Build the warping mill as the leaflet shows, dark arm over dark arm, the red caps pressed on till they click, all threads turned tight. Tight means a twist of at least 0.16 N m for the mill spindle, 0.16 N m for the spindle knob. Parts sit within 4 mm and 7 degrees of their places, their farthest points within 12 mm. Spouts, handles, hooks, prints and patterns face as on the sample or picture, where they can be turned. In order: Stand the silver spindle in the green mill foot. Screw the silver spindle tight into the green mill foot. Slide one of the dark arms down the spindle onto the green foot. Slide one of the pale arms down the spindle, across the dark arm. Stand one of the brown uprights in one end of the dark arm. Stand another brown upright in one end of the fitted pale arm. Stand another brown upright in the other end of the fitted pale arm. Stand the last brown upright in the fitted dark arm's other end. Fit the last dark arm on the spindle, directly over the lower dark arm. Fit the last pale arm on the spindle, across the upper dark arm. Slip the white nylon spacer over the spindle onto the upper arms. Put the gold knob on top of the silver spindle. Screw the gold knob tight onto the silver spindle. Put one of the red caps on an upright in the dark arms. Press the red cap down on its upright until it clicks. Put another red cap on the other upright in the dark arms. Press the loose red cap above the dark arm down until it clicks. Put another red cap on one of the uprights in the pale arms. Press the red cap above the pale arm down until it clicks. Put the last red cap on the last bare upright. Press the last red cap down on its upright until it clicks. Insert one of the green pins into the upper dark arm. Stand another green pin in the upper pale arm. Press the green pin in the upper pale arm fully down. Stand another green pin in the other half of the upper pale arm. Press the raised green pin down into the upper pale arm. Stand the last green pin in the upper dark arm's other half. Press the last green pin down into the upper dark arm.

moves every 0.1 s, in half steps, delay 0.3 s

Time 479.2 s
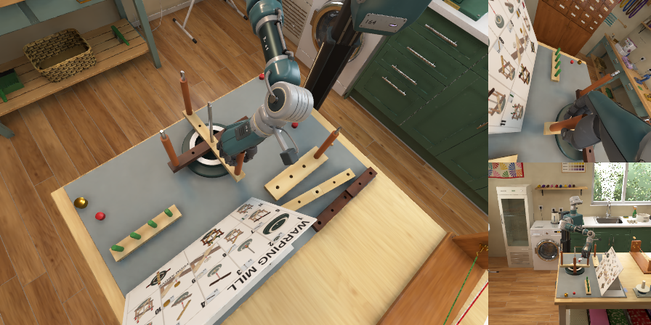C565 R512639317510599502402511482015t514531625i521561626m504560626r487573622l472575609e520575404

Rt500492500i500509500m500510500r500508500l500508500
Rt500491500i500509500m500510500r500507500l501505500
Rt501494500r500504500l500503500
Rr500499500l500499500
R502496502r500497500l500498500
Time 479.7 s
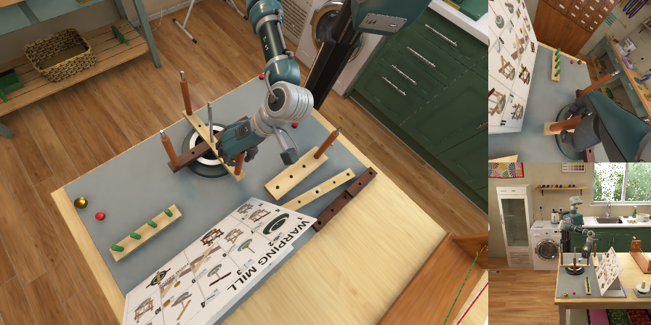C565 R512639317510599502402511482027t514526625i521568626m504568626r487580622l472583609e520575404

R502480502r500496500l500496500
R504460502r500495500l500496500
R504440502r500495500l500496500e508476500
R502426502r500495500l500496500e510472500
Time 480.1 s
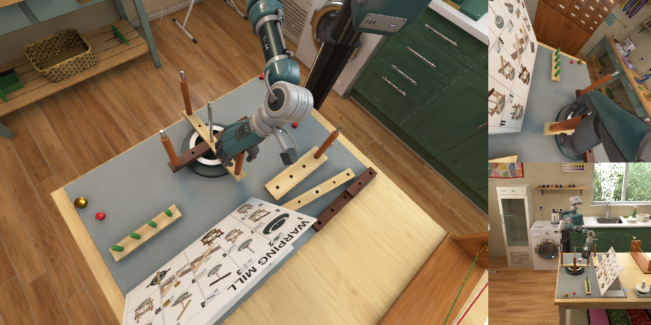C565 R512639317510599502402511482036t515522625i521572626m504572626r487580622l472582609e520575404

R502420504r500496500l500496500e512468500
R504420504
R504416502
R506412502500502500500
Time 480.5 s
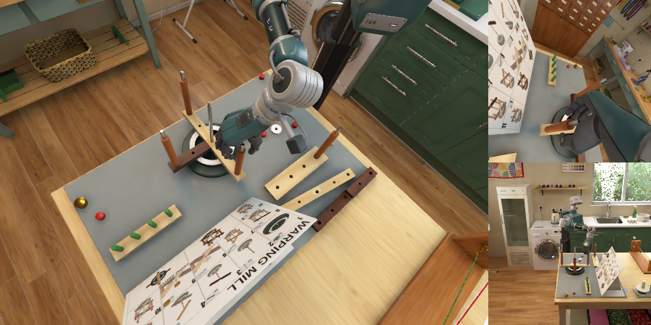C565 R512625317510599502402511482036t515522625i521572626m504572626r487574622l472577609e521570405

R512404506500506500500
R524400509500508500500
R543416516500510500500e530462493
R561440522500510500500e524466499
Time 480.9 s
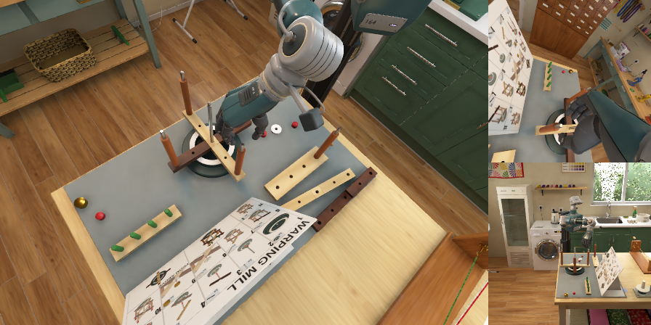C565 R512607317510599502402511483036t515522625i521572626m504572626r487573622l472575609e523563405

R579472527500510500500e514478501
R593500532502510500500e508488502
R597524534502508500500e504496498
R599538534500508498500e504502496
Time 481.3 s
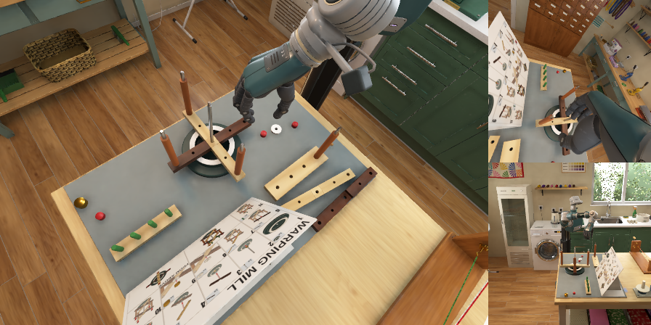C565 R522591320511599500401511491036t515522625i521572626m504572626r487573622l472575609e529555404

R597546534500508498500e506506490
R597548532502508500500e516496489
R597550532502508498500e525486485
R597548532500508498500e527492481
